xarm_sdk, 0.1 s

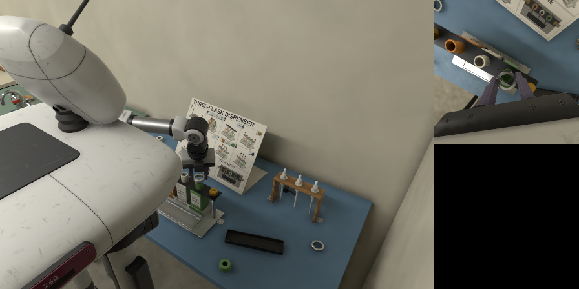R 559 49 177, 15 14 -98, 67 -74 0, 39. Base. Camera -49 -482 852, 67 49 -56, 59 -81 -1
arm.set_servo_cartesian([558.8, 49.0, 177.3, -179.7, -12.0, 41.9])
arm.set_gripper_position(299)
base.move(0.0, 0.0, 0.0)

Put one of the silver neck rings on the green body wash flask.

arm.set_servo_cartesian([558.7, 49.5, 174.3, -179.8, -12.0, 42.0])
arm.set_gripper_position(4)
base.move(-0.1, 0.1, 0.0)
